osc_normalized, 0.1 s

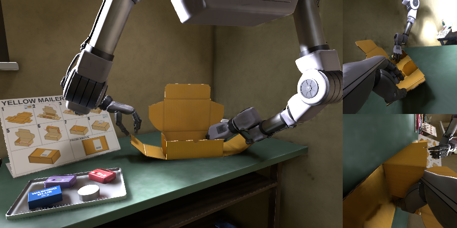R 352 -138 791, 73 -14 -66, 14 99 -5, 0, tips 11 39 123, 21 51 125, 5 51 124, -11 50 121, -28 48 109. L 363 229 891, -3 -25 -97, 13 96 -25, 20, tips 14 -29 124, 22 -64 126, 5 -64 125, -12 -65 121, -32 -66 109. Base. Camera -532 334 1109, 94 -29 -17, -30 -95 -3

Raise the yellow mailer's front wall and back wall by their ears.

[0.000, 0.000, 0.000, 0.000, 0.000, 0.000, 1.00, 0.000, 0.000, 0.000, 0.000, 0.000, 0.000, 0.000, 0.000, 0.000, 0.000, 0.000, 0.000, 0.000, 0.000, 0.000, 0.003, 0.021, -0.002, 0.000, 0.000, 0.000, 0.58, 0.000, 0.000, 0.000, 0.000, 0.000, 0.000, 0.000, 0.000, 0.000, 0.000, 0.000, 0.000, 0.000, 0.000, 0.000, 0.000, 0.000, 0.000]
